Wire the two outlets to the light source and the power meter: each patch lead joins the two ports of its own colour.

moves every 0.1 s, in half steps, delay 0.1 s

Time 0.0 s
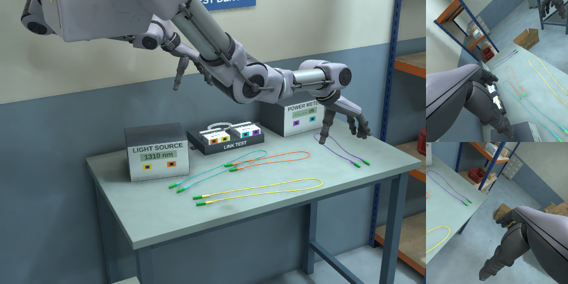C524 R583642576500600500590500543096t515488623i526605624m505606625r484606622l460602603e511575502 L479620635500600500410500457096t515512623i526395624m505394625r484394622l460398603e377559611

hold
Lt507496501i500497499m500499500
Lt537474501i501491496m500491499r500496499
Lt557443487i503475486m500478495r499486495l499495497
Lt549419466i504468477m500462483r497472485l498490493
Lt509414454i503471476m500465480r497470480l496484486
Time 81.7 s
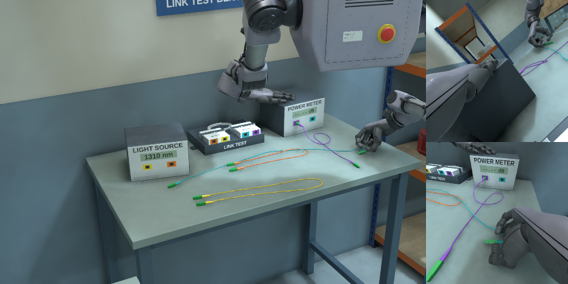C524 R627697666456586474465510593009t516529608i522564609m505543574r489540566l473538559e669631578 L552680722540591511411541480030t556396574i530356597m505346602r480355597l456378585e525617642

R502514496 Li497516514r500503503
R502508496 Li497516514r500502502
Li497516514r500502502
R500502496 Li497516514
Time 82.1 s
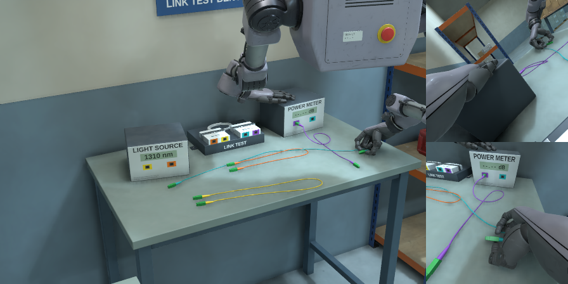C524 R628699666457586474465510593009t516529608i522564609m505543574r489540566l473538559e667632578 L552680722540591511411541480029t556396574i530357597m505347602r480355597l456378585e525617642

Li497516514r500503504
Li497516514
Rt500501500i500497501 Li497516514m500520517
Rt500503500i500496501 Li497515514r500502503
Ri500495500 Li497515514
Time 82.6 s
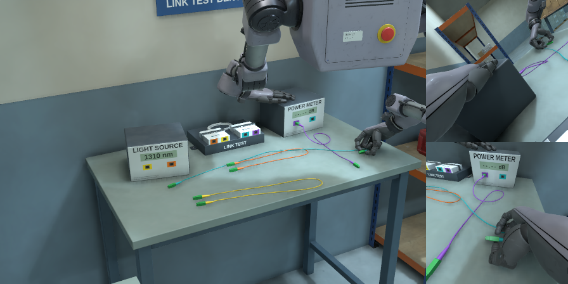C524 R627699666457586474465510593008t516530608i522562610m505543574r489540566l473538559e667632578 L552680722540591511411541480029t556396574i530357597m505347602r480355598l456378585e525617642

Rt499503500i499494500 Li497515514r500501501
Rt499503500i499495500 Li497515514r500502502
Rt500503500i500495500 Li497515514
Rt500503500i499494500 Li497515514r500502501
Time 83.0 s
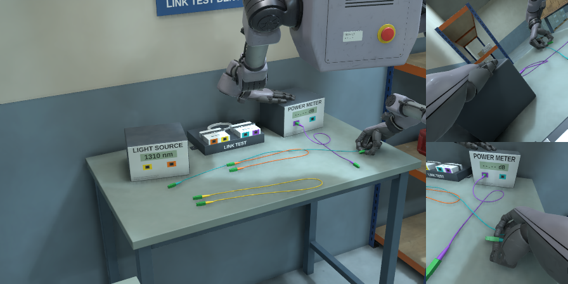C524 R627699666457586475465510593001t515533609i522556610m505543574r489540566l473538559e667632578 L552680722540591511411541480029t556396574i530357597m505347602r480355597l456378585e525617642

Rt501501499i500497498 Li497515514
Rt501506497i500493495m500500498r500500498l500500499 Li497516514r500503502
Rt501511495i499490493m500500497r500500497l500500497 Li497516514r501503503
Rt501508497i500492496m500500497r500500497 Li497516514r501503504
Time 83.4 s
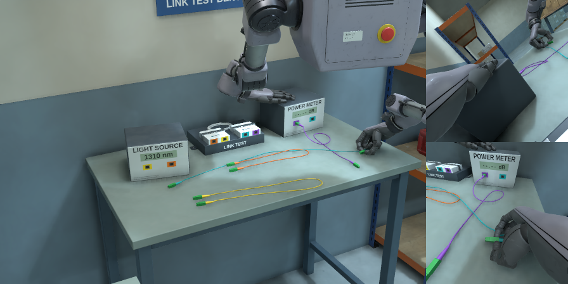C524 R627699666457586474465510593000t516535608i521554610m505544573r489540565l473538559e667632578 L552680722540591511411541480029t556396574i530357597m505347602r480356597l456378585e525617642

Rt501504499i500494497m500500497r500500497l500500498 Li497515514m500519516
Rt501504499m500500497r500500497l500500498 Li497515514
Rm500500497r500500497l500500498 Li497515513
Rm500500497r500501497l500500498 Li497515514r500502502
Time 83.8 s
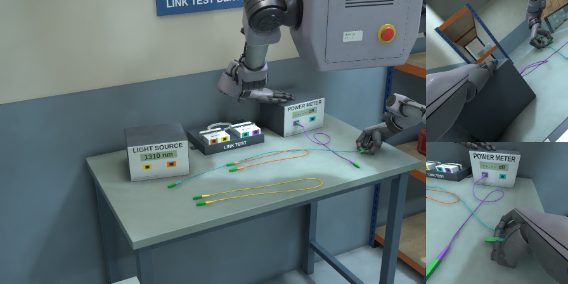C524 R627699666457586474465510593000t515535608i521554610m505544569r489540561l473538555e667632578 L552680722540591511411541480029t556396574i530357597m505347602r480356597l456378585e525617642

R500496494 Li497515514
R500488494m500500497r500501498l500501498 Li497515514
R500478496 Li497515514r500503503
R500464496 Li497515514
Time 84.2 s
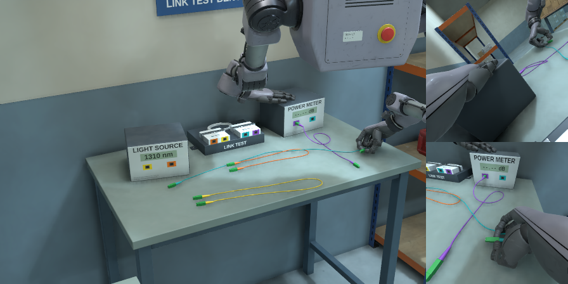C524 R627697666457586475465510593000t515535608i521554610m505544566r488541558l473539553e668632578 L552680722540591511411541480029t556396574i530357597m505347602r480355597l456378585e525617642

R500456496m500501498r500501499l500501499 Li497515514r501503504
R500454496 Li497515514
R500464496 Li497515514
Li497515514
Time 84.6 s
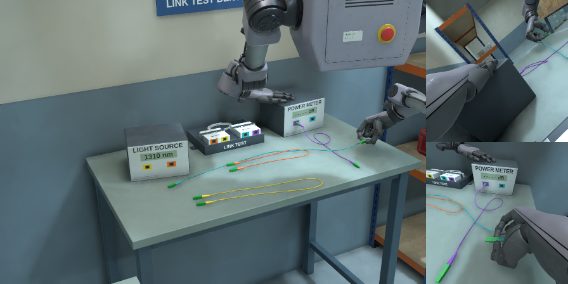C524 R627688666457587475465510593000t515535608i521554610m505545563r488542557l472540552e671630576 L552680722540591511411541480029t556396574i530357597m505347602r480355597l456378585e525617642

Li497515514m500518517
Li497515514
Li497515514
R496500504494504502500t501507497i499492495 Li497516514m500518516
